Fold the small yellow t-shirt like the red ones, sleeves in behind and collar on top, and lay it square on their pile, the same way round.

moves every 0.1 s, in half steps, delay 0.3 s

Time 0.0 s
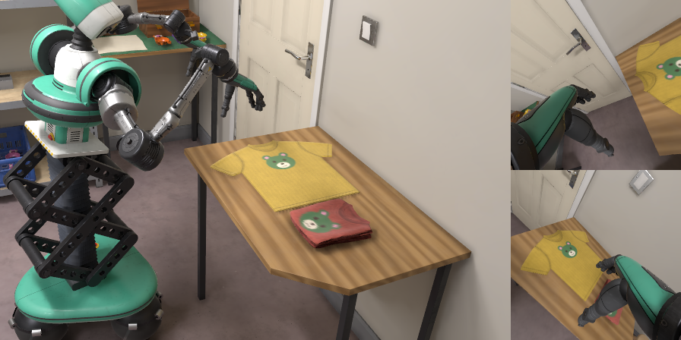C530 R500678641500600500579500562096t515488623i521606624m504606625r487607622l472604602e436688587 L464688747500600499422500438096t515512623i521394624m504394625r487393622l472396602e384658791

hold
B501497499
B502490496
L502500498 B504481493
R506504494 B506472490
B508463487
B510455484
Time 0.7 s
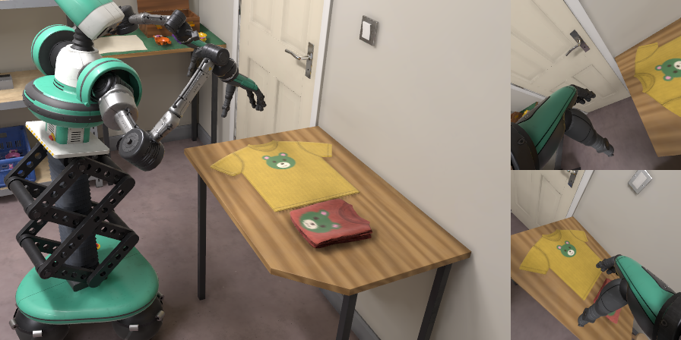C530 R502678638500600499579500561096t515488623i521606624m504606625r487607622l472604602e438688583 L467688744501600499421500439096t515512623i521394624m504394625r487393622l472396602e388658788

B511449481
B512444479
B512439478
B513437477
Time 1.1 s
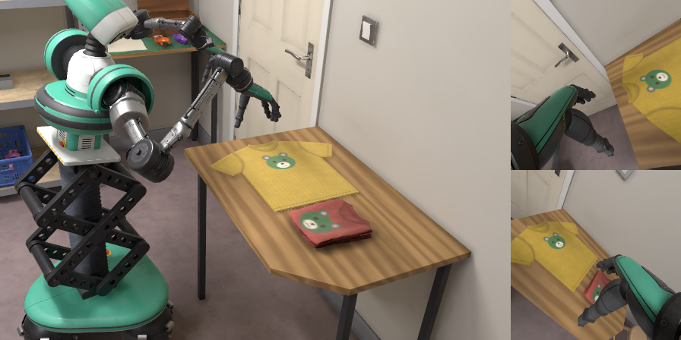C530 R513678621500600500582500558096t515488623i521606624m504606625r487607622l472604602e445688572 L482688728501600499418500442096t515512623i521394624m504394625r487393622l472396602e402658778

B513437477
B513438478
B512440479
B512445480
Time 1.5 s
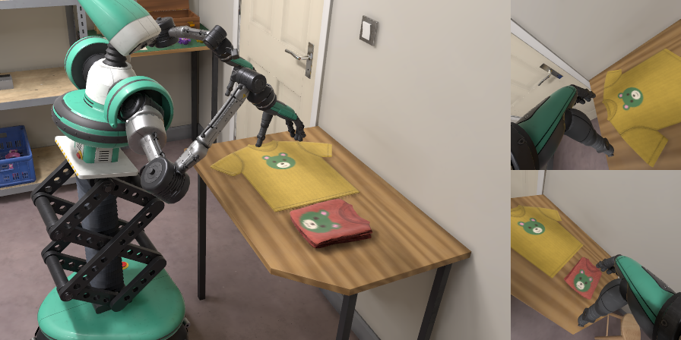C530 R531678588500600500586500551096t515488623i521606624m504606625r487607622l472604602e460688543 L509688698500600499414500449096t515512623i521394624m504394625r487393622l472396602e435658751

B511450481
B509457484
B507465487
B506473490
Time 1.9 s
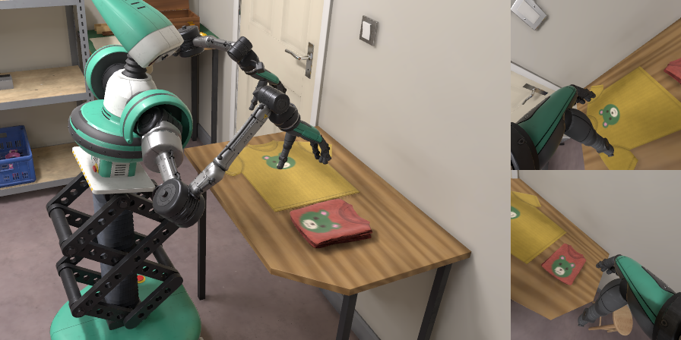C530 R544679561500600500589500546096t515488623i521606624m504606625r487607622l472604602e470688520 L528688672500600499411500454096t515512623i521394624m504394625r487393622l472396602e457658730

B504482494
hold
hold
hold
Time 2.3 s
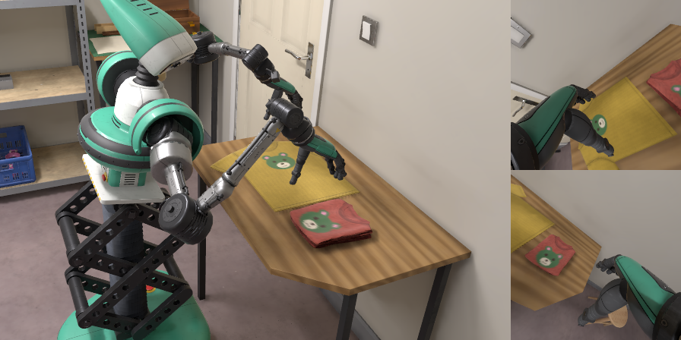C530 R550679547500600500590500543096t515488623i521606624m504606625r487607622l472604602e474688509 L537688658500600500410500457096t515512623i521394624m504394625r487393622l472396602e468658719

hold
hold
hold
hold
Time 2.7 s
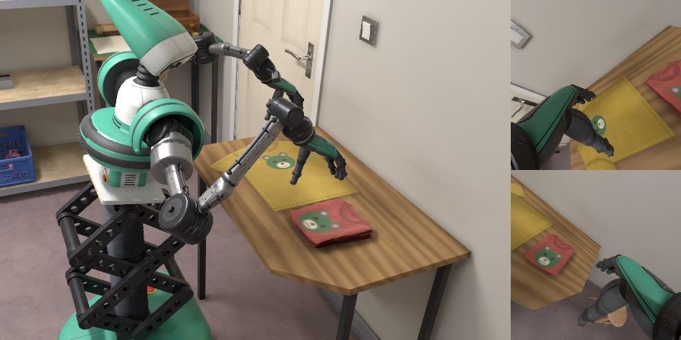C530 R549678548500600500590500543096t515488623i521606624m504606625r487607622l472604602e474688509 L537688659500600499410500457096t515512623i521394624m504394625r487393622l472396602e468658719

hold
hold
hold
E501500
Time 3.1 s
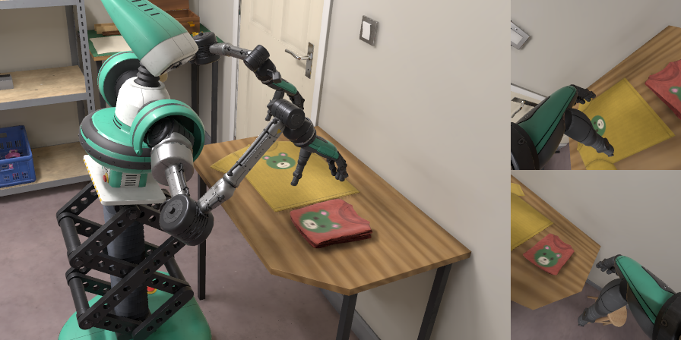C530 R550678548500600500590500543096t515488623i521606624m504606625r487607622l472604602e474688509 L537688659500600499410500457096t515512623i521394624m504394625r487393622l472396602e468658719

E517502
E545504
E578507
E602510
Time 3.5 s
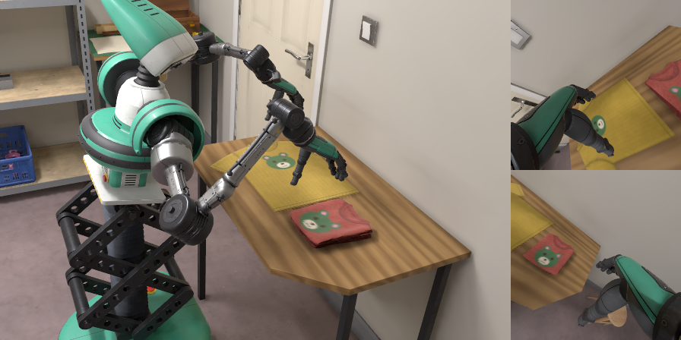C530 R550678548500600500590500543096t515488623i521606624m504606625r487607622l472604602e474688509 L537688659500600499410500457096t515512623i521394624m504394625r487393622l472396602e468658719

E607510
E592509
E560506
hold
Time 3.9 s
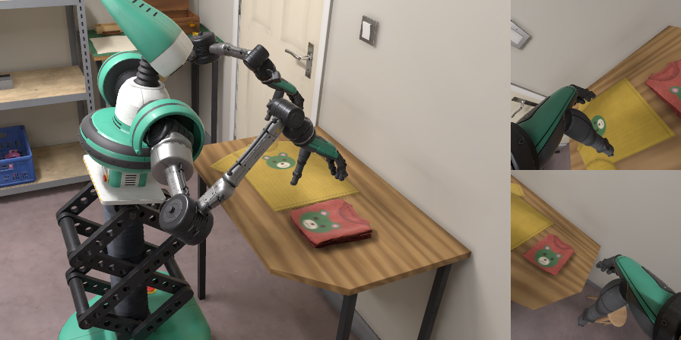C530 R550678548500600500590500543096t515488623i521606624m504606625r487607622l472604602e474688509 L537688659500600499410500457096t515512623i521394624m504394625r487393622l472396602e468658719

hold
hold
hold
hold
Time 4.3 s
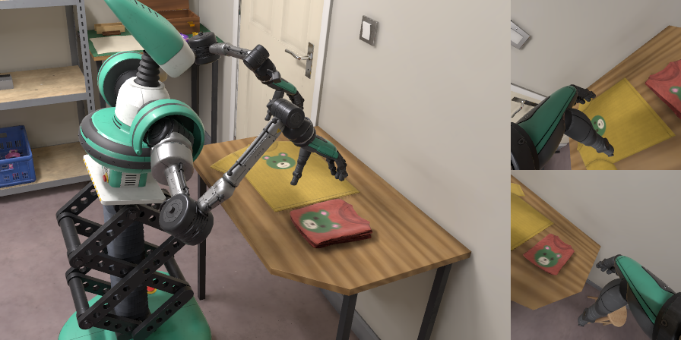C530 R550678548500600500590500543096t515488623i521606624m504606625r487607622l472604602e474688509 L537688659500600499410500457096t515512623i521394624m504394625r487393622l472396602e468658719

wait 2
R500500500
R501502503
R505508504502498501500
R510512507504498501500e509512505
R513516511506496502500e513514506
R516518516506496502500e513514506
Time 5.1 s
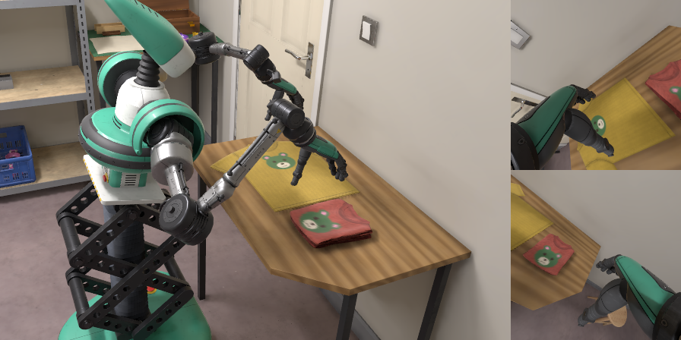C530 R550679548500600500590500544096t515488623i521606624m504606625r487607622l472604602e474688509 L537688659500600499410500457096t515512623i521394624m504394625r487393622l472396602e468658719

R519522519506494502500e518518510
R522522524508494502500e523522514
R522526528508492502500e523520514
R524528535506492502500e523518514
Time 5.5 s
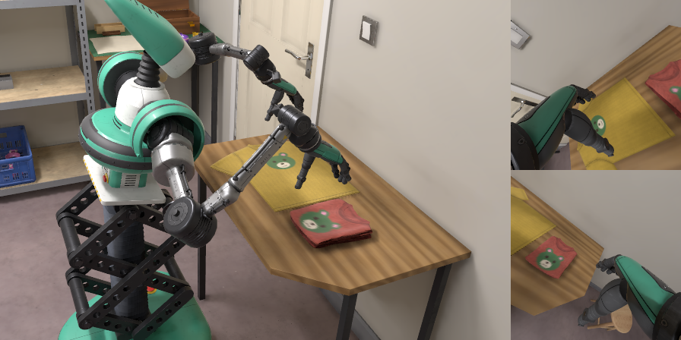C530 R554683551498600504588500547096t515488623i521606624m504606625r487607622l472604602e478691510 L537688659500600499410500457096t515512623i521394624m504394625r487393622l472396602e468658719

R527528540506490502500e530520518
R529526547506488500500e530518518
R530524552506488500500e533518521
R526522555504488499500e533512521
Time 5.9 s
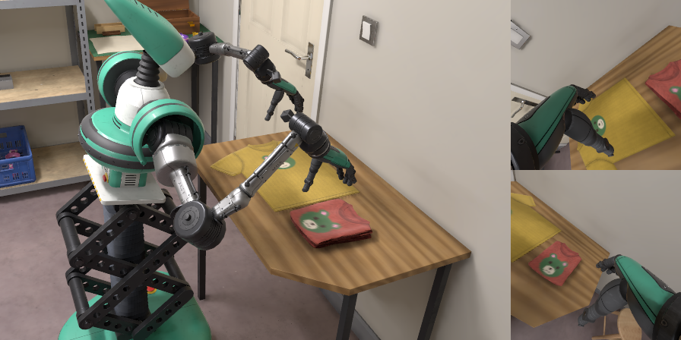C530 R559689559495599509585499552096t515488623i521606624m504606625r487607622l472604602e484695514 L537688659500600499410500457096t515512623i521394624m504394625r487393622l472396602e468658719

R525520559503488499500e534510524
R525520560501486498500e536508524
R525516560501486498500e536506524
R523514560499486497500e536502524
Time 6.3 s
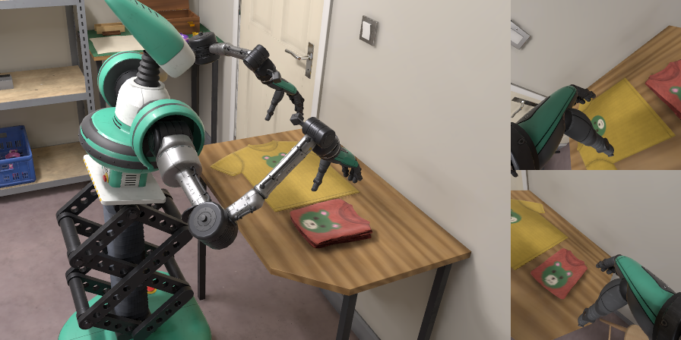C530 R565694571494599511580498560096t515488623i521606624m504606625r487607622l472604602e491697518 L537688659500600499410500457096t515512623i521394624m504394625r487393622l472396602e468658719

R519512559497486497500e534498526
R516510556497488495500e531496522
R515506551496490494500
R512506546496490494500
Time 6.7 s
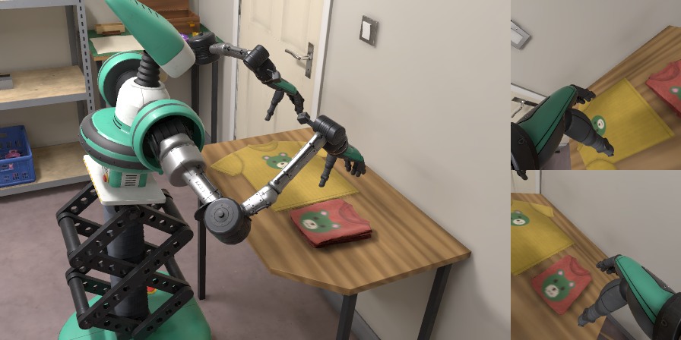C530 R571698583494599509573498569096t515488623i521606624m504606625r487607622l472604602e499697523 L537688659500600499410500457096t515512623i521394624m504394625r487393622l472396602e468658719

R512502542496490494500e522490517
R510504535495492496500e517486512
R508502528495494496500e514486509
R507502523495494496500e512490508
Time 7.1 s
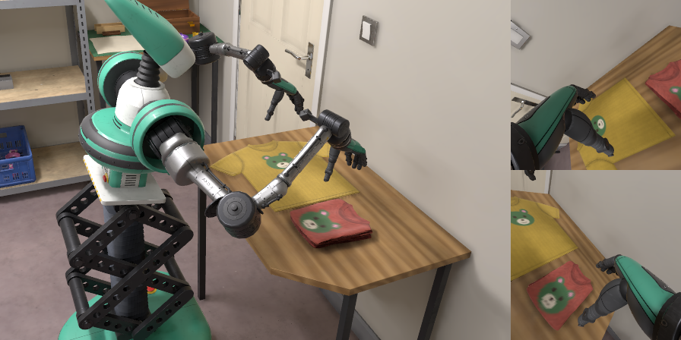C530 R574699594497600505567499574096t515488623i521606624m504606625r487607622l472604602e505695528 L537688659500600499410500457096t515512623i521394624m504394625r487393622l472396602e468658719

R507500519497496495500e510492507
R504500514499498497500e505494504
R502500507499498497500e504494501
hold
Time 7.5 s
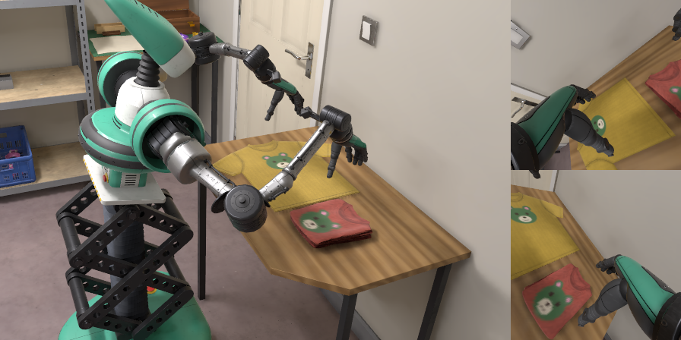C530 R576699599499600501564500577096t515488623i521606624m504606625r487607622l472604602e508693530 L537688659500600499410500457096t515512623i521394624m504394625r487393622l472396602e468658719

hold
R500498500500500500500
hold
Rt500501500i500499500m500499500r500499500l500499500 Lt500499500i500501500m500501500r500501500l500501500
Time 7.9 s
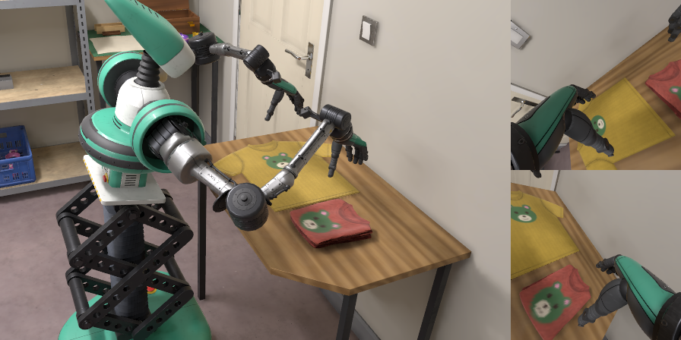C530 R576700599500600500563500577096t515488623i521606624m504606625r487607622l472604602e509692530 L537688659500600499410500457096t515512623i521394624m504394625r487393622l472396602e468658719

R499502508500498500500t500506501i500494501m500493500r500493500l500495503 L500502513t500494501i500506501m500507500r500507500l500505503
R501506521500494500500t500512501i500489501m500488500r500488500l500492504 L502506532t500489501i500511501m500512500r500512500l500508504
R504510533500492500500t500515501i500486501m500488500r500488500 L504510545t500485501i500514501m500512500r500512500
R507512538500490500500t500513500i500488500m500488500r500488500l501493503 L506514554t500487500i500512500m500512500r500512500l501507503
R506514540500490500500t500512500i500489500m500488500r500488500l501493503 L506516559t500488500i500511500m500512500r500512500l501507503
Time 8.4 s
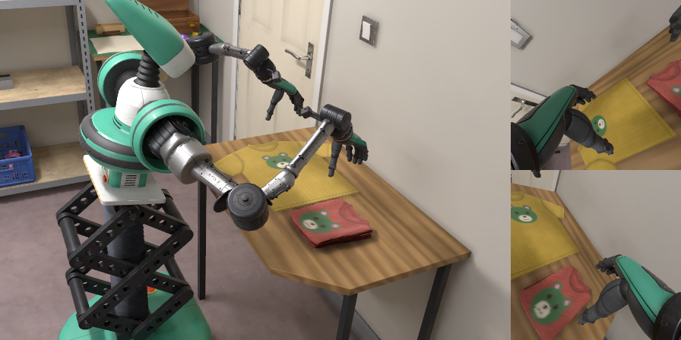C530 R576700601500600500562500578095t515492624i521601625m504602625r488602622l472601604e509692531 L537689660500600499410500457095t515508624i521399625m504398625r488398622l472398604e468659719

R505518542500490500500t500513500i500489500m500488500r500488500l500489503 L506518561t500487500i500511500m500512500r500512500l500511503
R507520544500488500500t500506500i500495500m500489500r500490500 L506522565t500494500i500505500m500510500r500510500
R508522547501486498500t500504500i500495500m500495500r500495500l500495500 L508526568t500496500i500505500m500505500r500505500e469510532
R507526549501486498500t500499500i500499500m500500499r500497500l500496499 L507528570t500497500i500504500m500503500r500503500l500503500
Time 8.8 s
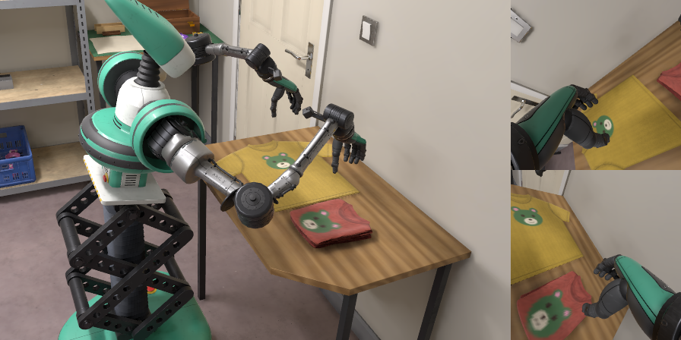C530 R578703609500600500556500583062t515509624i521585626m504586625r488586622l473592608e513695537 L538692673500600499410500457062t515491624i521415626m504414625r488414622l473408608e463662726

R507530549500486500500t500510499i500493499m500498499l500495500 L506532571t500495500l500505500
R507532549500484500500t500502500i500498500m500498500l500498500 L506538573t500501500i500501500l500502500
R509532549501484498500t500507499i500495499m500497500l500499500 L508538574t499500500l500502499
R510534547501484498500t500497500i500501500m500500501 L508542572502500501500
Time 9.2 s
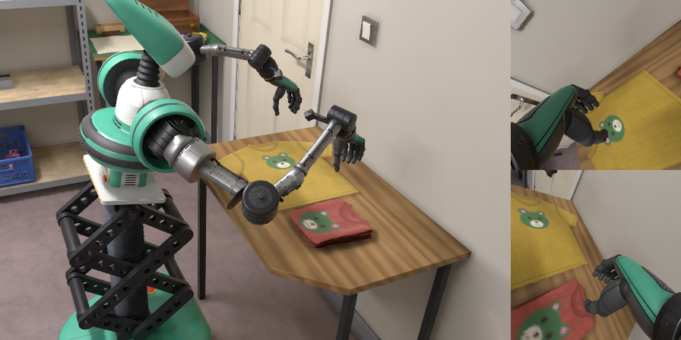C530 R580710620500600500546500589048t515516624i521578625m504579625r488578622l472581609e518699546 L540699690500600499410500457047t515484624i521422626m504422625r488422622l472418610e455666735

R508536547500484500500l500499500 L509544570t500499500
R509538545500484500500 L508546568
R509540543501484498500 L508548566
R508540540501486498500 L507550563e479516512
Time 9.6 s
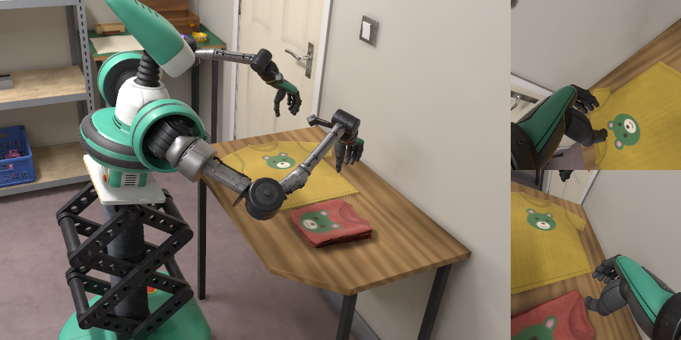C530 R582716630500600500536500593043t515519624i521576625m504577625r488578622l472580609e520701553 L542707704500600500410500457047t515484624i521422626m504422625r488422622l472420609e450671740

R507540538500488500500 L508550559e480514510
R507542536500488500500 L507552555
R508544534501488498500 L506556552
R507546532501490498500 L506558548
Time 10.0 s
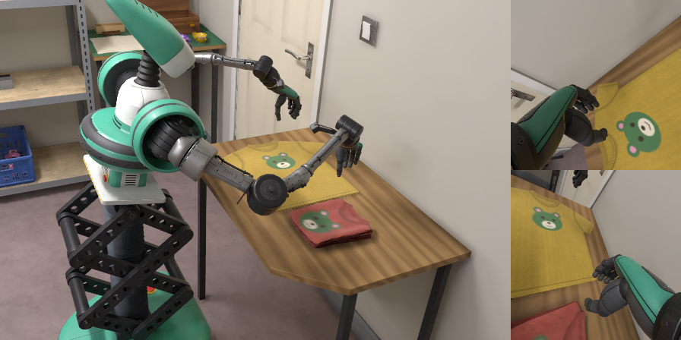C530 R584726640499600500524500597046t515517624i521577625m504578626r488578622l472580609e522704564 L545719720500600500410500457046t515484624i521422626m504422625r488422622l472420609e444676743

R505546529500492500500 L505558544
R505544525500492500500 L504558539
R505540523501490498500 L505556535
R504538520501492498500 L505552531
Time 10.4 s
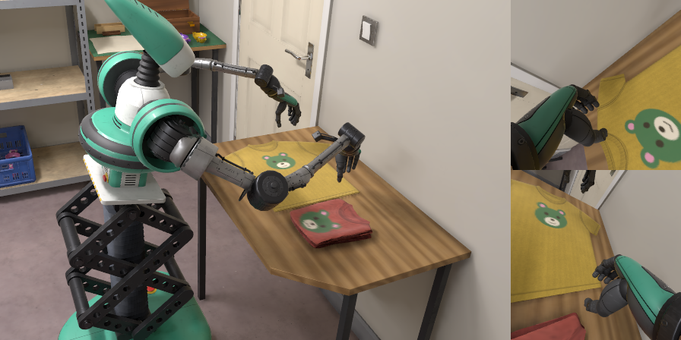C530 R586735647500600500517500599046t515516624i521577625m504578626r488578622l472580609e522705569 L546730729500600500410500457046t515484624i521422626m504422625r488422622l472420609e442680744

R505536516500494500500 L504548527e501512498
R504532514500494500500 L503544522
R504528514500494500500 L504538520
R501518509 L502526513
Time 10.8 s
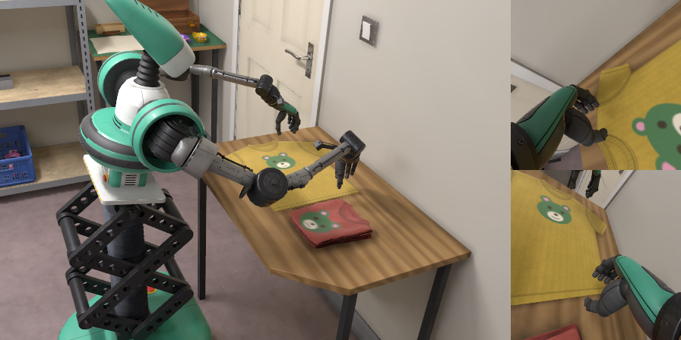C530 R587745652500600500510500599046t515516624i521577625m504578626r488578622l472580609e522707577 L547744738500600500410500457046t515484624i521422626m504422625r488422622l472420609e442685743

R501506503501498498500
hold
hold
hold
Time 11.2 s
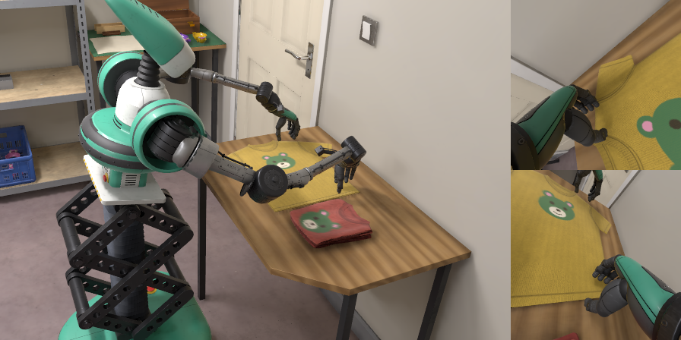C530 R588750654500600500507500600046t515516624i521577625m504578626r488578622l472580609e522707581 L548750741500600500410500456046t515484624i521422626m504422625r488422622l472420609e442687743

hold
R498504499 L499504502
R498510499 L499510502
R500516500 L498516499
R499518502 L498518499
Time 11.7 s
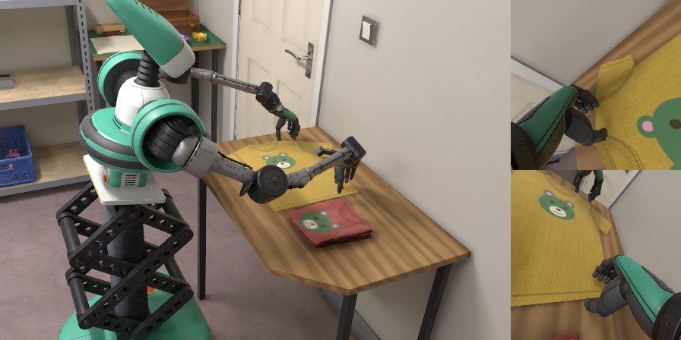C530 R588750654500600500507500600046t515516624i521577625m504578626r488578622l472580609e522707580 L548750741500600500410500456046t515484624i521422626m504422625r488422622l472420609e442688743

R497518501 L499518502
R498518499 L499518502
R500516500 L497516501
R500514500 L497514501
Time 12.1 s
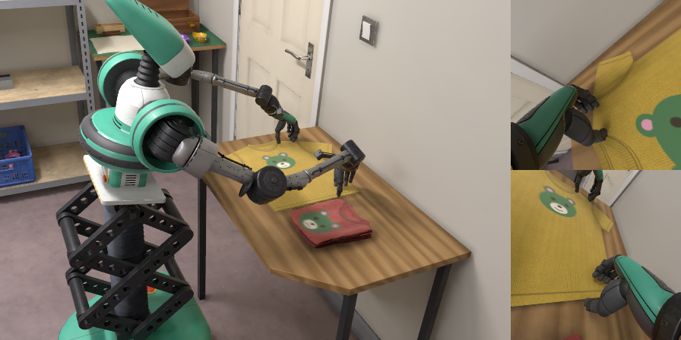C530 R588754654500600500507500600046t515516624i521577625m504578626r488578622l472580609e522708581 L548754741500600500410500456046t515484624i521422626m504422625r488422622l472420609e442689742

L497514501
Li500501500
hold
Lm500501500
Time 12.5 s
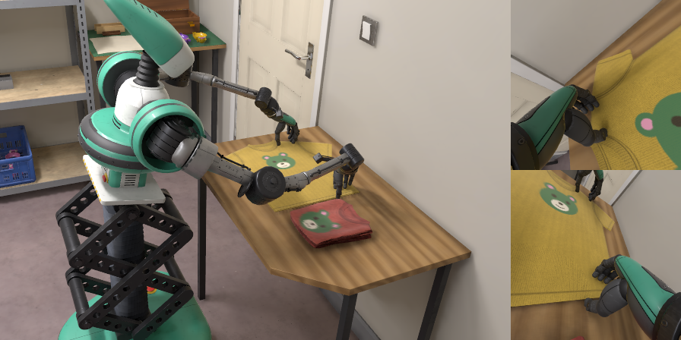C530 R587756654501600501507499600046t515516624i521577625m504577625r488578622l472580609e521709582 L548755741501600500410501456046t515484624i521422625m504422625r488422622l472420609e442690742

Rt500502500i500498500m500497500r500497500l500497500 Lt500497500i500503500m500503500r500503500l500504500
R500508500506500502500t500505500i500496500m500495500r500495500l500495500 L497510501500500500500t500495500i500505500m500505500r500505500l500507500
R502508501512500502500r500495500l500495500 L497506501501500498500m500505500r500505500
R502506501508500501500i500496500m500495500r500495500l500495500 Li500505500m500505500r500505500l500506500
R501508503i500496500m500495500r500495500l500495500 Lt500495500i500505500m500505500r500505500l500506500
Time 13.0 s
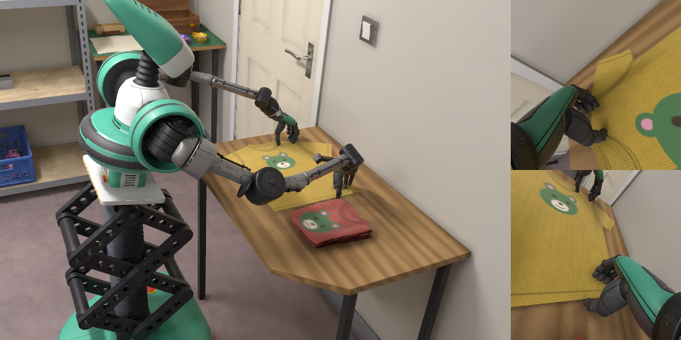C530 R587756654501600502507498600044t515517624i521576625m504576625r488576622l472578609e521709581 L548755741501600500410501456045t515484624i521423625m504424625r488424622l472422609e442690742

R501508504t500505500m500495500r500495500l500495500 L501506503i500505500m500505500r500505500l500505500
R501508504i500496500m500495500r500495500l500495500 Lt500495500i500505500m500505500r500505500l500505500
R503508505i500496500m500495500r500495500l500495500 Lt500494500i500505500m500505500r500505500l500505500
R502510507t500506500m500495500r500495500l500495500 Lt500494500i500505500m500505500r500505500l500505500
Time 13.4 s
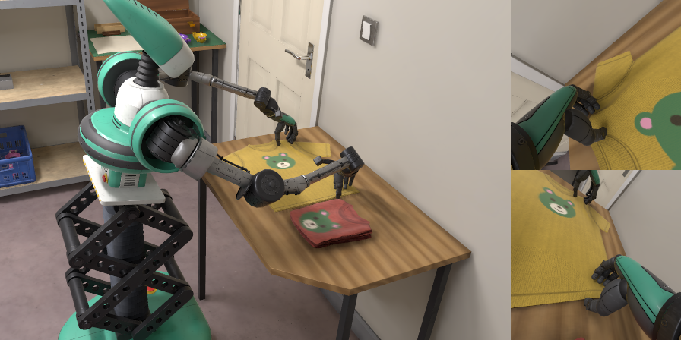C530 R588755654500600507507493600037t515517624i521570625m504569625r488569622l472571609e521710580 L547755741502600500410502456035t515480625i521430625m504431625r488431622l472431609e442690742

Rt499506500i500496500m500495500r500495500l500495500 Lt500494500i500505500m500505500r500505500l500504500
R500510506t499507500m500495500r500495500l501495500 Lt500493500i500506500m500505500r500505500l500504500
R500510506t499508499i500496500m500495500r500495500l501495500 Lt500493500i500506500m500505500r500505500l500504500
R500510506t500509499i500496500m500495500r500494500l500495500 Lt500492500i500506500m500505500r500505500l501504500
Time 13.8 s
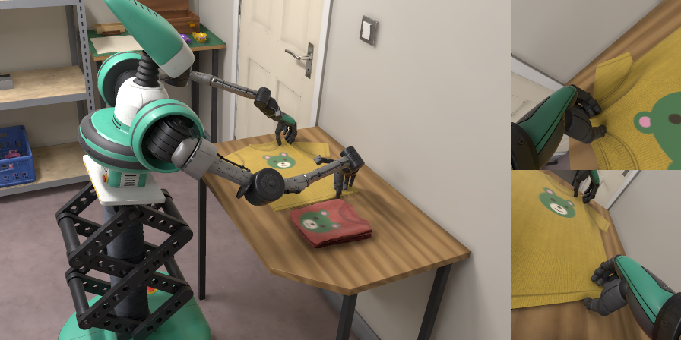C530 R588755655500600506507494600031t516518625i521566625m504563625r488563622l472564609e521710581 L547755741502600500410502456024t515476625i521436626m504437625r488437622l472437609e442690742

R500510506i500496500m500495500r500494500l500495500 Lt500492500i500506500m500505500r500505500l501504500
R500508506t500507500i500496500m500495500r500494500l500495500 Lt500492500i500506500m500505500r500505500l500504500
R500508506t500507500i500496500m500495500r500494500l500495500 Lt501492499i500507500m500505500r500506500l500504500
R500508506t500507500i500496500m500495500r500494500l500495500 Lt501491499i500507499m500506500r500506500l500504500
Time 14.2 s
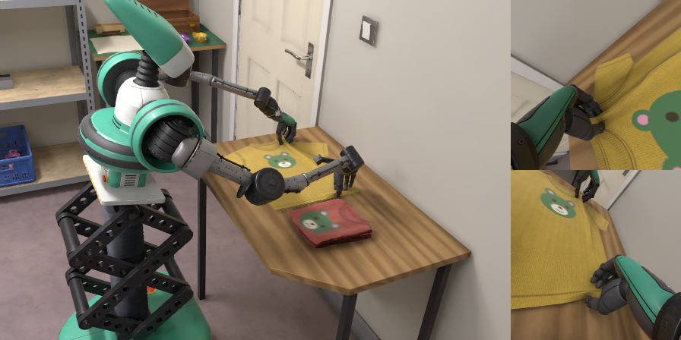C530 R588756656500600506507494600021t515523624i521561625m504557625r488556622l472558609e521710582 L547755741502600500410502456011t514469625i521443626m504444626r488443622l473442609e442690742

R500510506t500509500i500496501m500495500r500495500l500495500 Lt501491499i500507498m500506499r500506500l500504500
R500510506t500509499i500496500m500494499l500496500 Lt500496499i500504499m500504499l500505500
Rt500510500i500494500 Lt502478492i499512495m500506496
Rt500510499i500493499m500497500 Lt505463482i497521490m501511494
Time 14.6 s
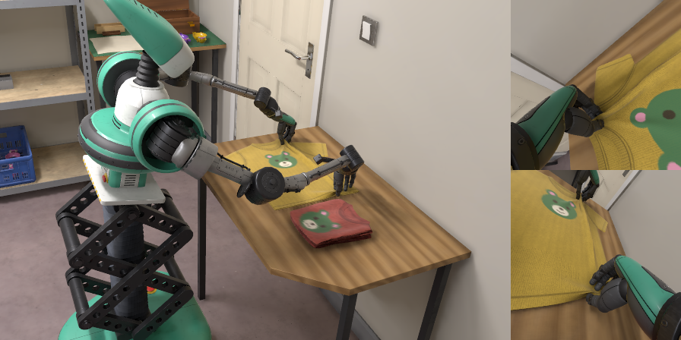C530 R588755657501600507507493600013t515526625i521557625m504552626r487549622l472552609e521710582 L547755741502600500410502456002t515466626i521448626m504448626r488450622l472447609e442690742

Rt501509499i500493498 Lt507452472i496527486m501514492
Rt501511499
Ri500497499
Rt501510499
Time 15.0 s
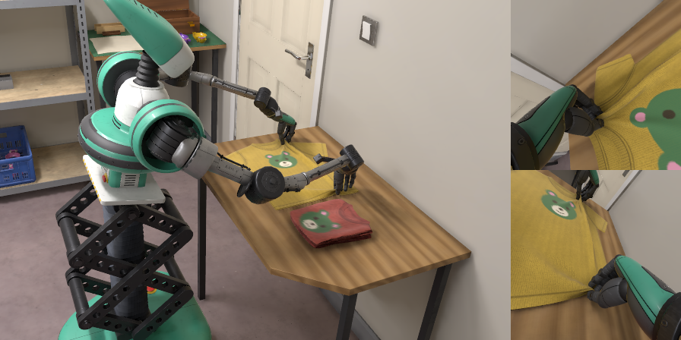C530 R588755657501600507507493599000t514533625i521550625m504547626r488547622l472549609e521710583 L547755741502600501410502456000t515464625i522449626m505448626r488453622l472451609e442690742

Rt501510498i500499500
Rt502524492i499491497m501495497
Rt505539481i498482492m501490494 Lm499515492
Rt507549471i497476487m501487492 L500506500
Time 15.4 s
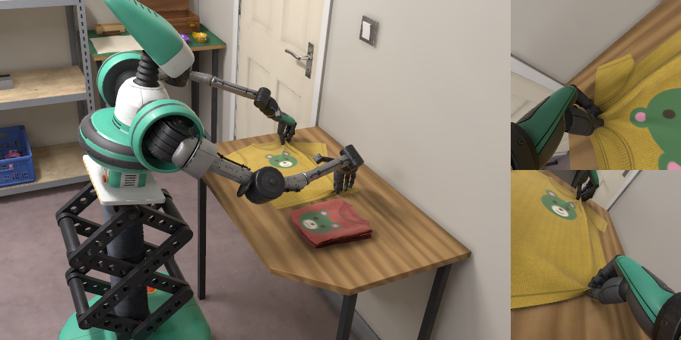C530 R588755657501600507507493599000t514536626i521550626m504547626r488547622l472549609e521710583 L547755741502600501410502456000t515464625i522449626m506448626r488453622l472451609e442690742

hold
hold
hold
R500498500501500498500 L499496502
R500486500 L499486502503500499500
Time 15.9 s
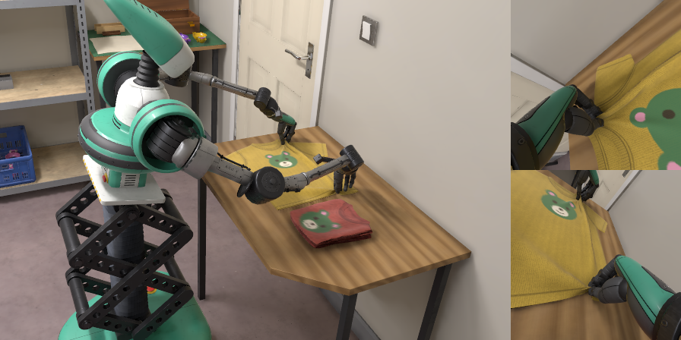C530 R588756657501600507507493599000t514540625i521550626m505547626r488547622l472549609e521710583 L547755741502600501410502456000t515464625i522449626m505448626r488453622l472451609e442690742

R500474500501500496500 L502474501
R500466500504500495500 L502466501501500496500
R500462500504500495500t507543473 L500462500501500496500e494480506
R500458500502500494500 L500460500501500496500
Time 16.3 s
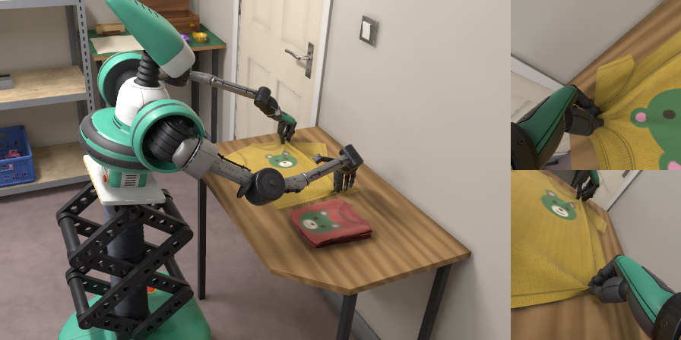C530 R588754658502600507507493599000t514542625i521551626m505548626r488547622l472549609e521710581 L548753741503600502410503456000t515464625i522449626m504448626r488453622l472451609e441689743

R502456501502500494500 L504458501502500494500
R504456501504500495500e506486487 L504458501502500494500
R504456501504500495500 L503458503504500495500
R504456501504500495500 L504460501504500495500
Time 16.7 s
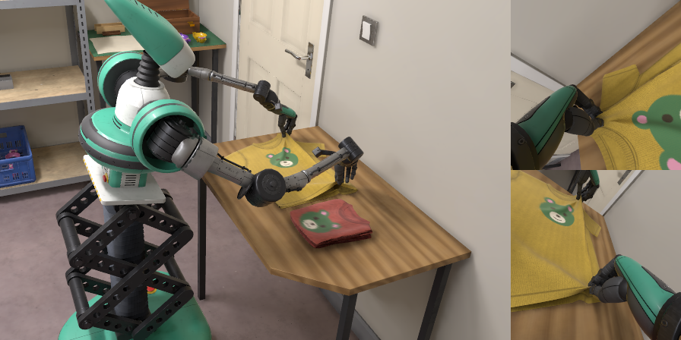C530 R588745658506599509507490599000t514542625i521551626m505548626r488547622l472549609e521709579 L548744742506600503410506456000t515464625i522449626m504448626r488453622l472451609e439686744

R503462503503500497500 L504464501501500496500
R503464503501500496500 L503464503501500496500
R504470501501500496500 L504470501501500496500
R504476501501500496500 L502478501501500496500
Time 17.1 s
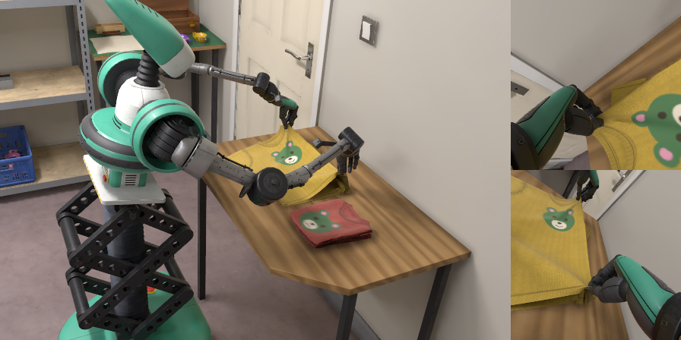C530 R589736658510599512506487599000t514543624i521550626m505549626r488547622l472549609e523706577 L549735742510599505411511457000t515464625i522449626m504448626r488453622l472451609e438683745

R502486501 L502488501
hold
hold
hold
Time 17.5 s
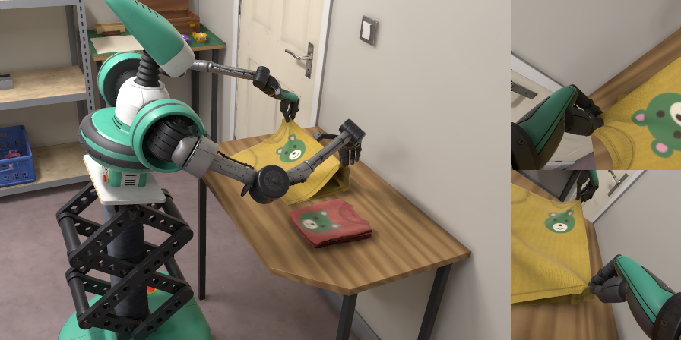C530 R590730658513598513506486599000t513544624i521550626m505549627r488547622l472549609e523704577 L550730742513599506411514457000t515464625i522449626m504448626r488453622l472451609e438682746

hold
Rm501485491
hold
hold
hold
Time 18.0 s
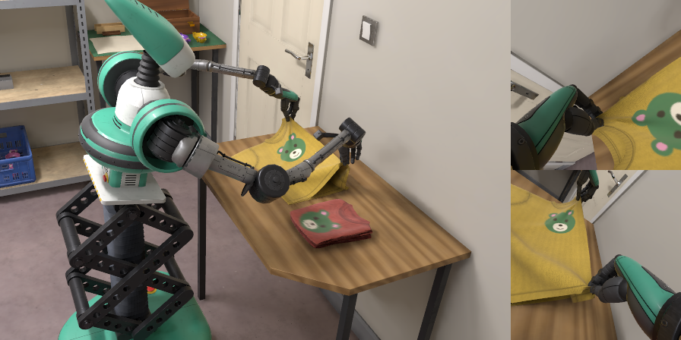C530 R590729658513598513506486599000t514544624i521550626m505549627r488547622l472549609e523704577 L550730742513599506411514457000t515464625i522449626m504448626r488453622l472451609e438682746

hold
hold
hold
hold
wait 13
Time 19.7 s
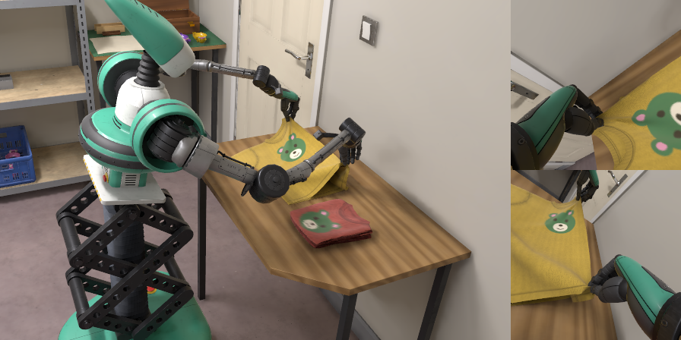C530 R590730659513598513506486599000t513545624i521550626m503549626r488547622l472549609e523704577 L550730742513599506411514457000t515464625i522449626m504448626r488453622l472451609e438682746

hold
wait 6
R502490501503500499500 L502488501503500499500
R505478504503500497500 L506478502503500497500
R507470504502500494500 L508470502502500494500
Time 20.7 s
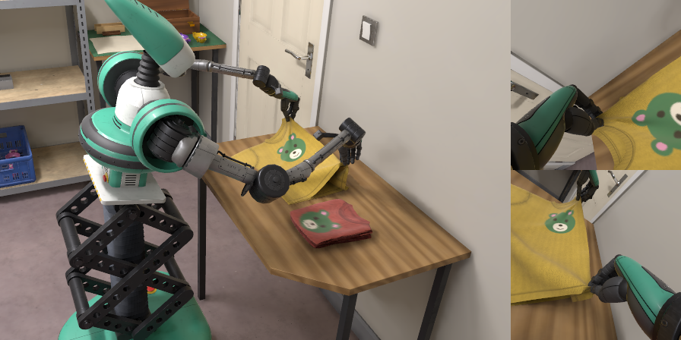C530 R590730659513598513506486599000t513545623i521550626m502550627r488547622l472549609e523704577 L550730742513599506411514457000t515464625i522449626m504448626r488453622l472451609e438682746

R509470505502500494500 L509468505502500494500
R509468505504500493500 L508466507504500493500
R511464506504500493500 L511464506504500493500e502484501
R513458504504500493500 L513460506504500493500
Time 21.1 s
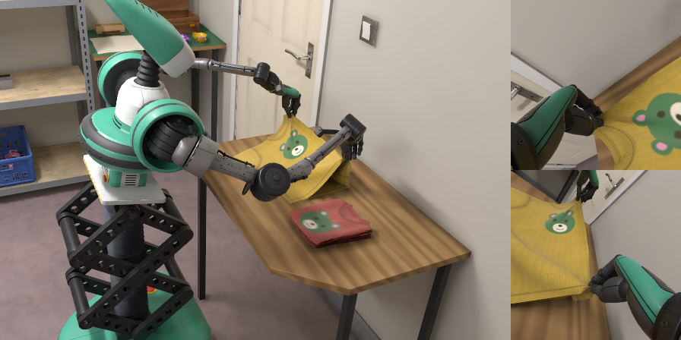C530 R592724659516598514505485599000t513545623i521550626m502550627r488547622l472549609e524703578 L552724743516598508412518457000t515464625i522449626m504448626r488453622l472451609e438681746

R513456506505500491500 L513456506503500490500
R513456506503500490500 L513456506503500490500
R515454507503500490500 L515454507505500491500
R514452509505500491500 L515452507505500491500
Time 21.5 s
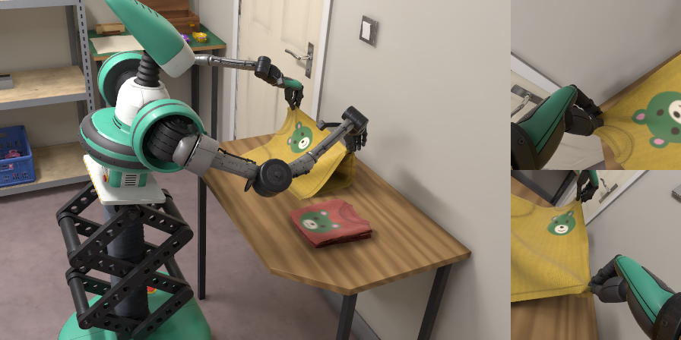C530 R595716661522596518504481598000t513545623i521550626m502550627r488547622l472549609e525700579 L555716745522597511413524457000t515463625i522449626m504448626r488453622l472451609e438678746

R517450507506500489500 L517450507506500489500
R517448507506500489500 L517448507506500489500
R517448507506500489500t508539475 L517448507506500489500
R517448507506502489500 L516450509506500489500e505482497
